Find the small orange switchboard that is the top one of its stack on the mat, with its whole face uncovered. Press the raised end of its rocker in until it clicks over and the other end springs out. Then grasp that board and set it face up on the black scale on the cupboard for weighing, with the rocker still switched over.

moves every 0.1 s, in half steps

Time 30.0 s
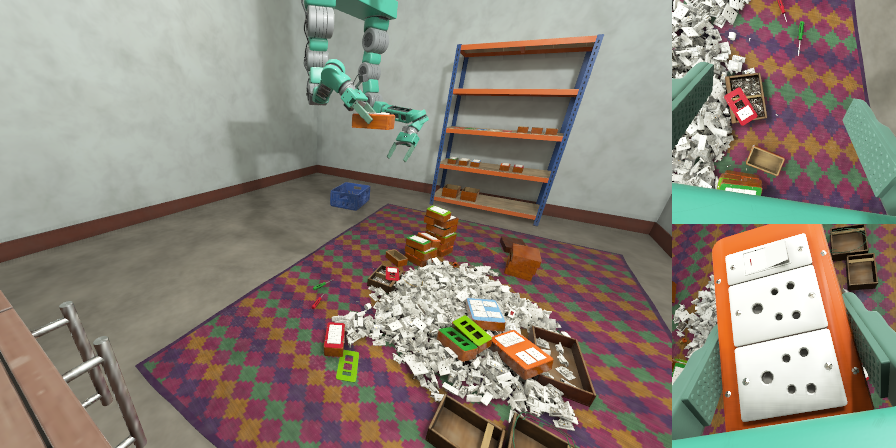C523 R539514530566565463452499412080e477489644 L583565625453580464440501580104e557494721

B506488500
L501500498 B508484500
B509480500
B511477500
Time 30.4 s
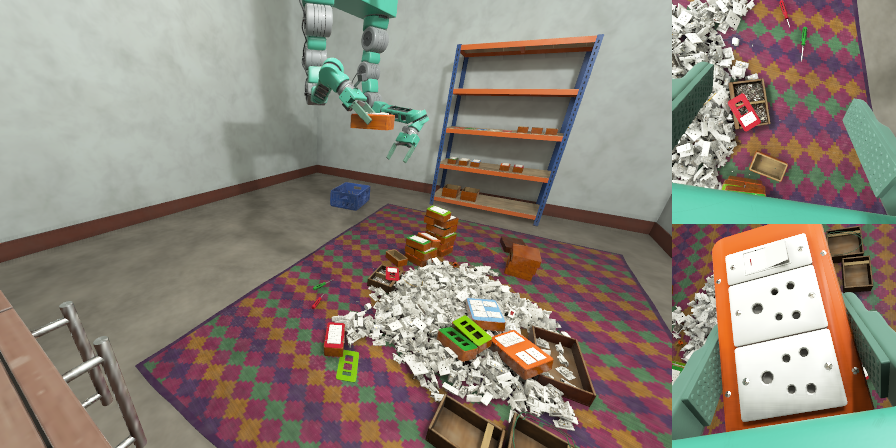C523 R537514522566565463452499412080e475489637 L581565617453580464440501580104e555494715

B512474500
B514470500
B516466500
B517464500
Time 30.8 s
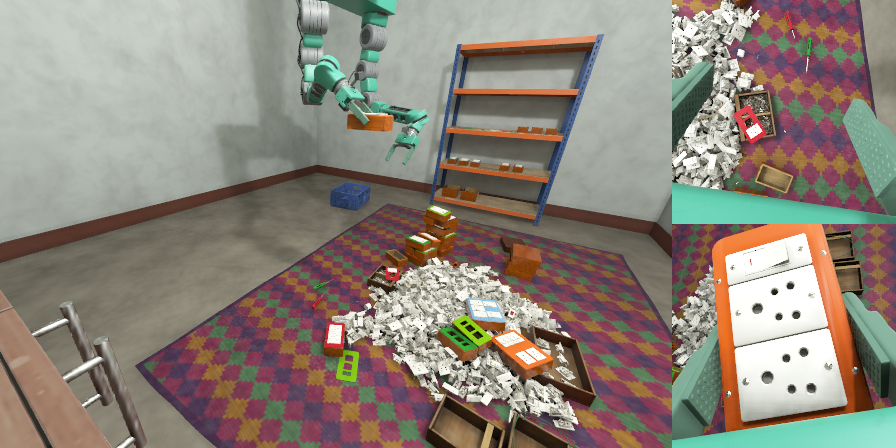C523 R534514510566565463452499412080e472489624 L578565605453580464440501580104e552494701

B518461499
B520458499
B522455500
B523451500
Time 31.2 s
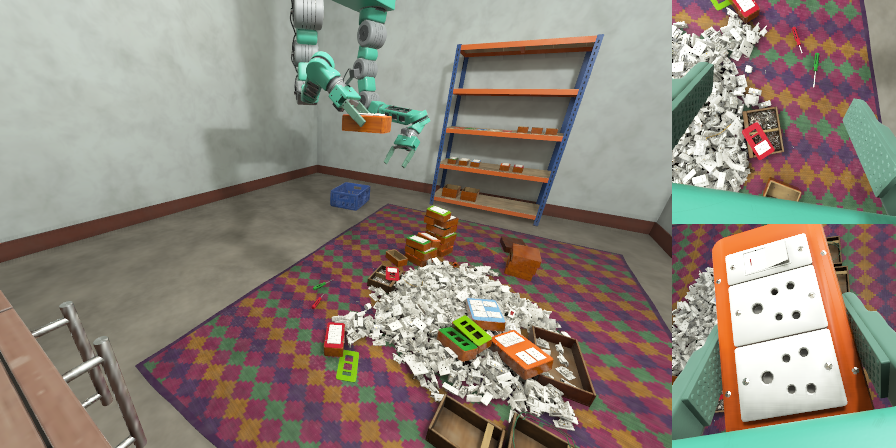C523 R528514489566565463452499412080e467489606 L572565584453580464441501580104e547494683

B524449500
B525446499
B526445500
B527442500
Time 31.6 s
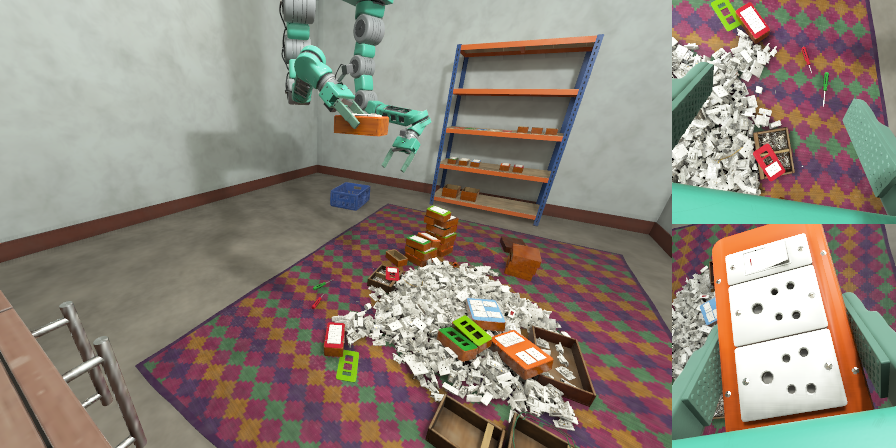C523 R522514464566565463452499412080e461489582 L566565560453580464441501580104e541494659

B528440500
B529438499
B530436499
B531435499
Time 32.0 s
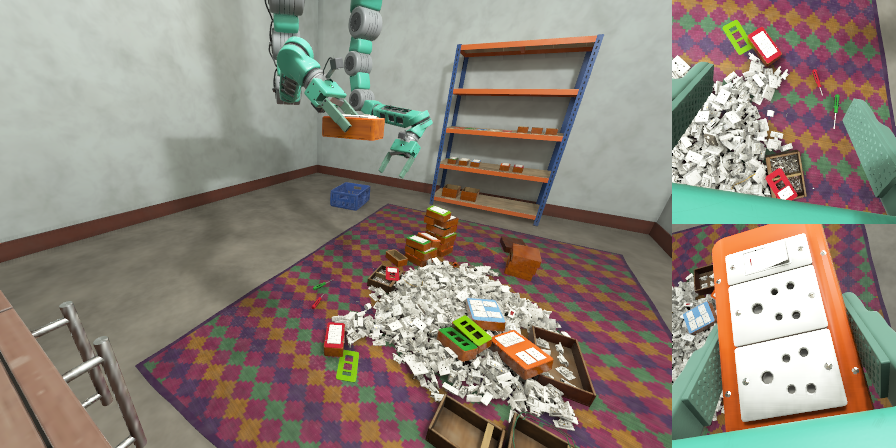C523 R514514436566565463451499413080e453489555 L558565531453580464441501581104e533494632

B531433500
B532432500
B532431500
B533431499
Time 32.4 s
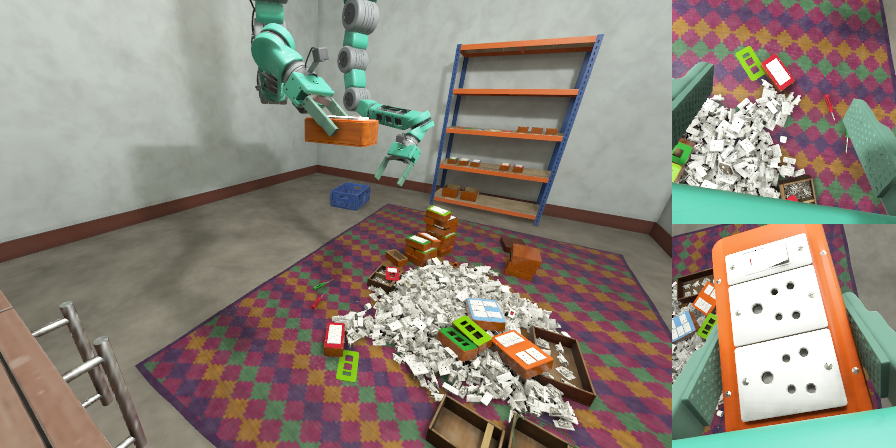C523 R505514406566565463451499413080e445489524 L550565501453580464441501581104e525494601

B533429499
B533429500
B533429500
B534429500
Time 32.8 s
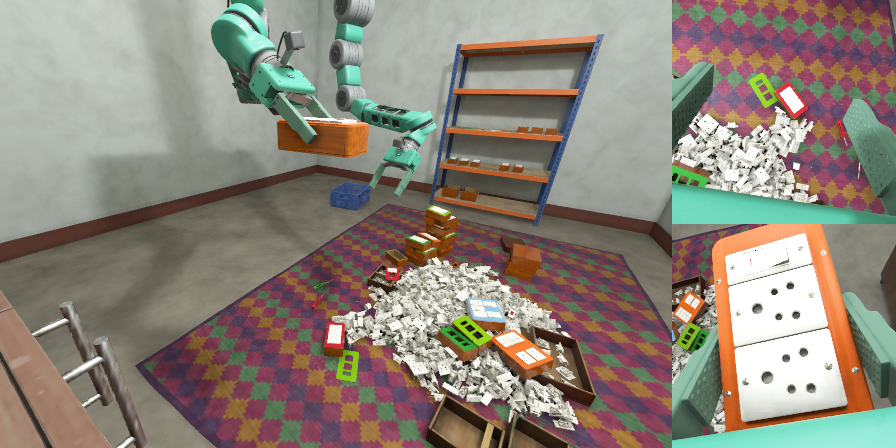C523 R496514374566565463451499413080e436489492 L541565469452580464441501581104e516494569

B534429499
B534428499
B533428499
B533429500
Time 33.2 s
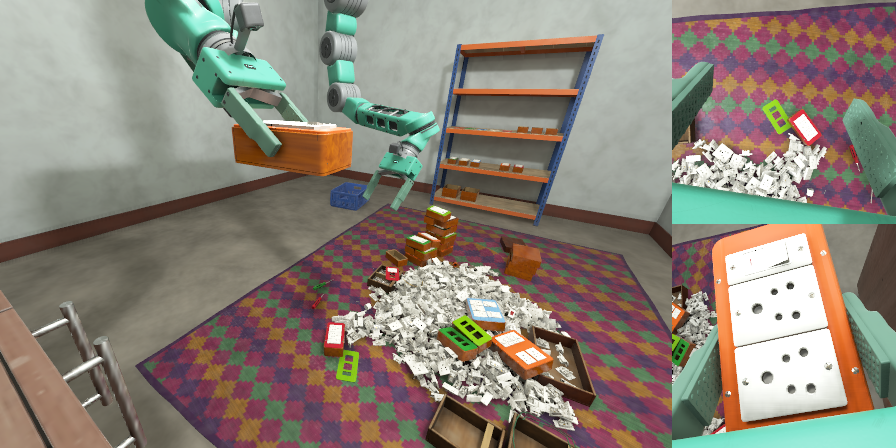C523 R487514341566565462451499413080e428489460 L532565436452580464441501581104e508494537

B533431500
B532432500
B532432499
B531434499
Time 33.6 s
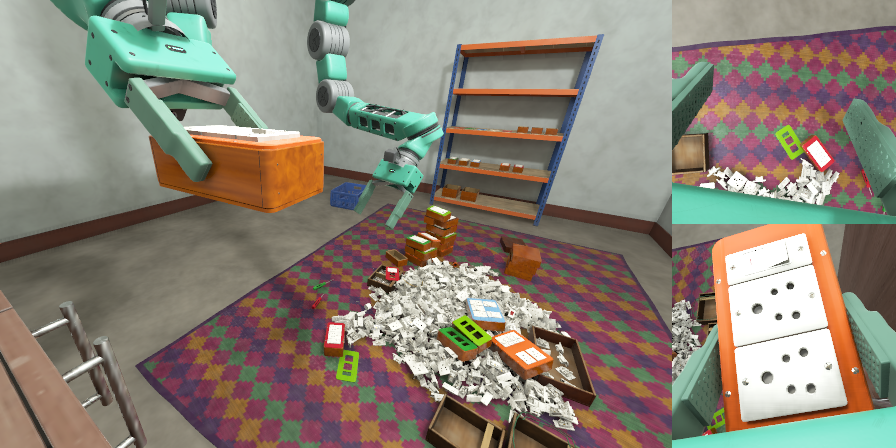C523 R479514311566565462451499413080e419489430 L524565406452580464441501581104e500494506

B530435499
B529437500
B529439500
B528440500
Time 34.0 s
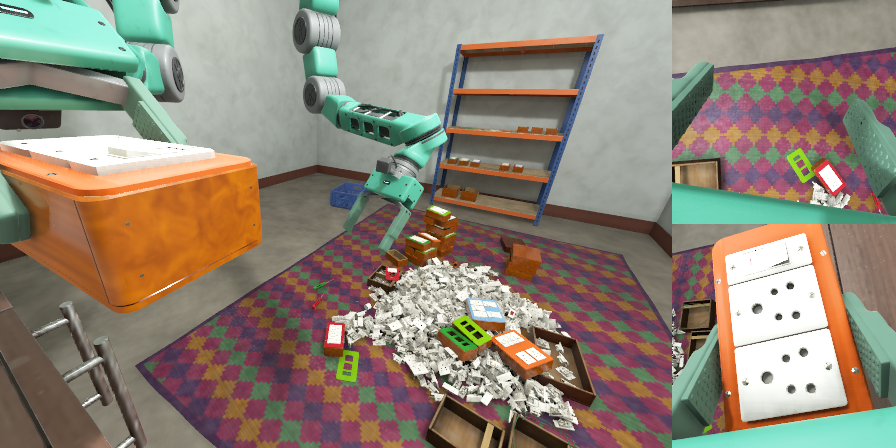C523 R471514283566565462451499413080e411489401 L516565378452580464441501581104e492494478

B527442500
B526445500
B525448499
B523451499
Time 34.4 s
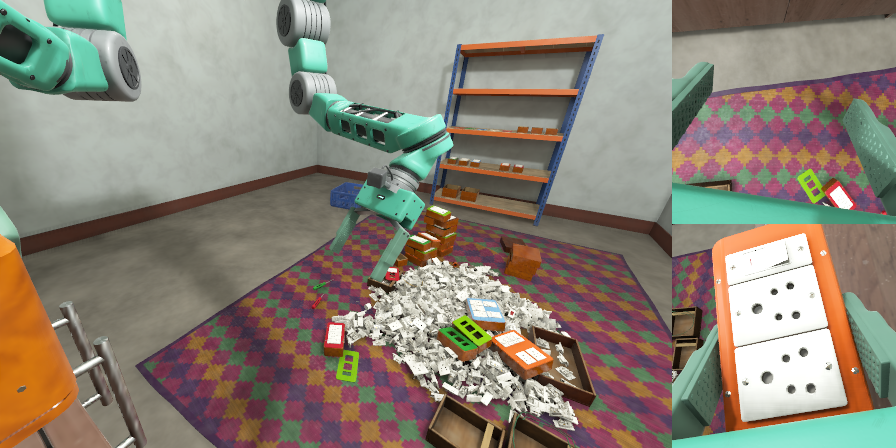C523 R465514261566565462451499413080e404489376 L510565356452580464441501581104e485494453

B522453500
B521455500
B519458500
B518461499
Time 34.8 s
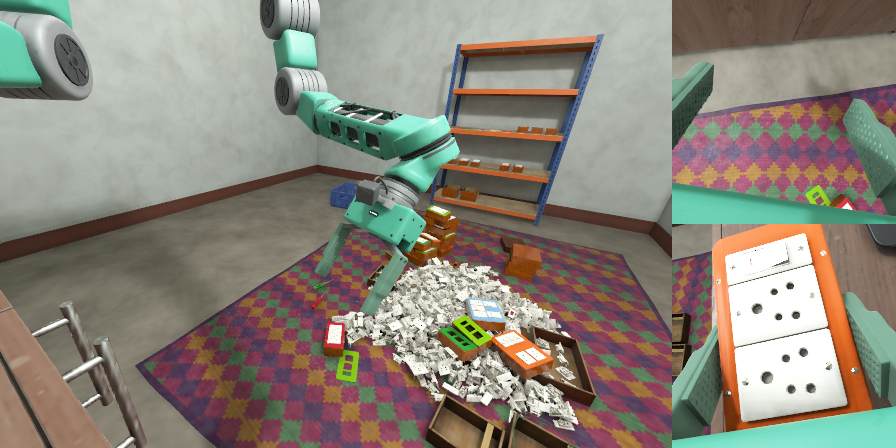C523 R459514239566565462451499413080e399489356 L504564334452580464441501581104e479494433

B517465500
B515468500
B514471500
B512475499
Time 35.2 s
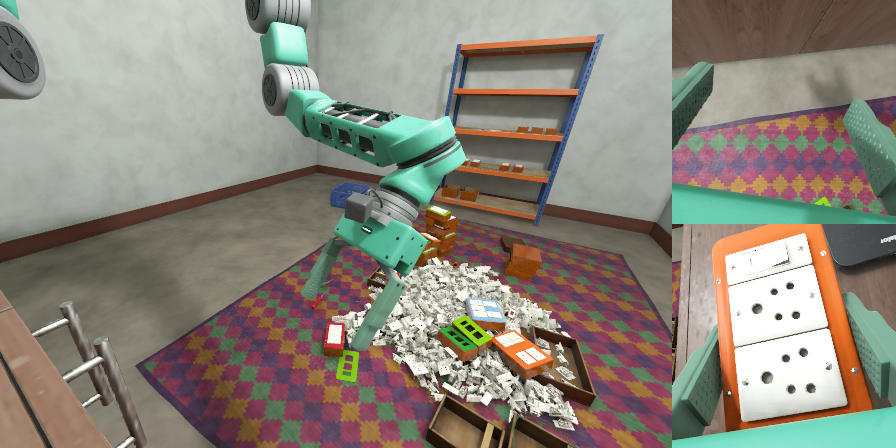C523 R455514225566565462451499413080e395489342 L500565320452580465442501581104e475494418

B510478500
B508482500
B507485500
B506489500
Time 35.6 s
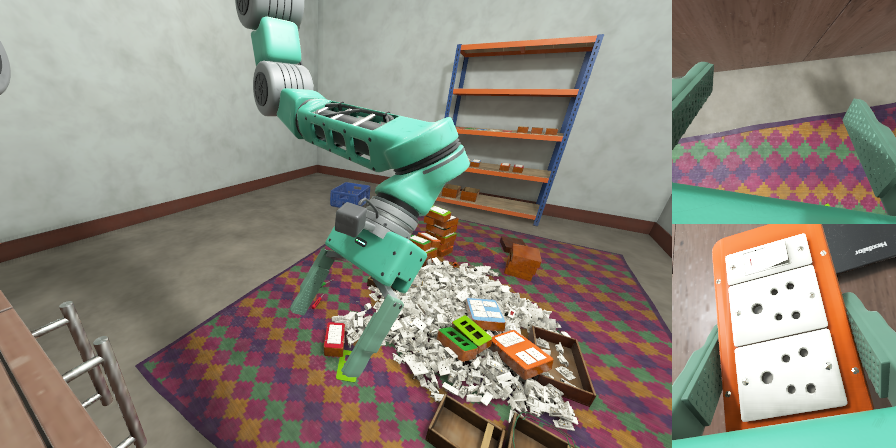C523 R452514217566565462451499413080e392489333 L498565312452580465442501581104e473494409

B504493500
B502496500
hold
hold
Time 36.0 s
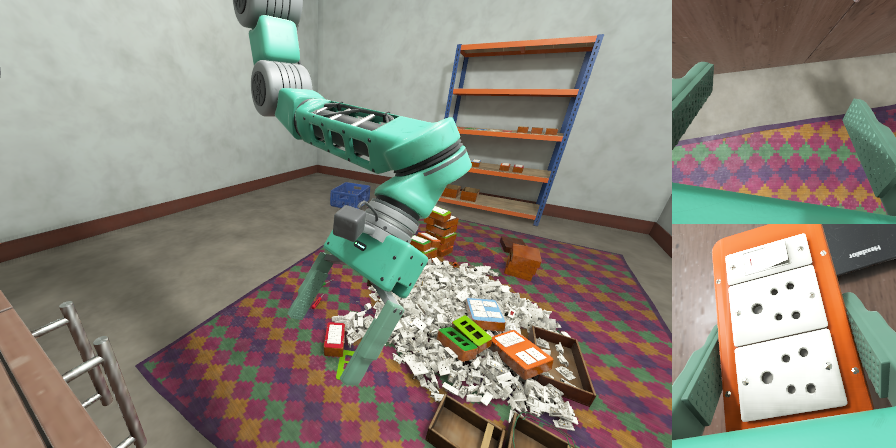C523 R452514216566565462451499413080e392489331 L497565310452580465442501581104e472494407

hold
hold
hold
R508500486
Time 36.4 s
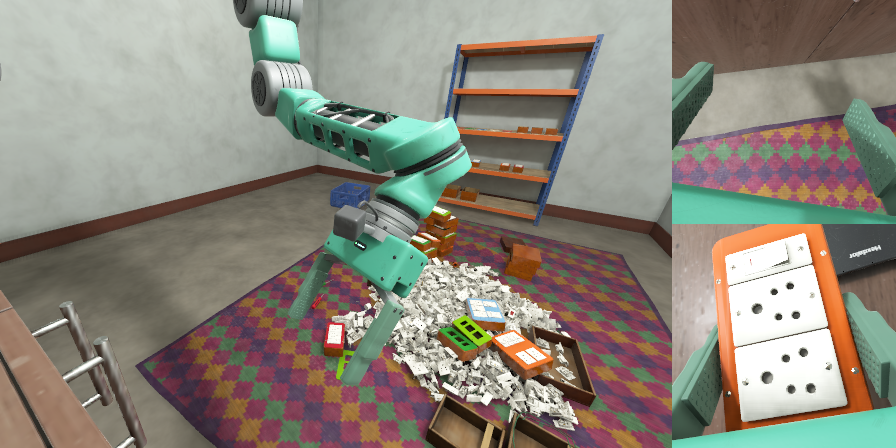C523 R452514216566565462451499413080e392489331 L497565311452580465442501581104e472494407

R518504468
R537506441500498500500
R549508422500496500500
R556510408
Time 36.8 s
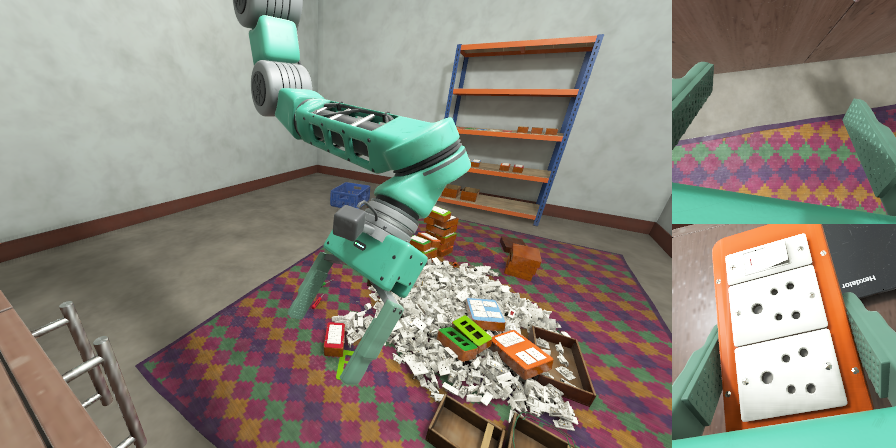C523 R460516203567565464453500412080e394490319 L497565311452580465441501581104e472494407

R557512406500496500500
R557512406
R557510406498498499500
R556512408498498499500
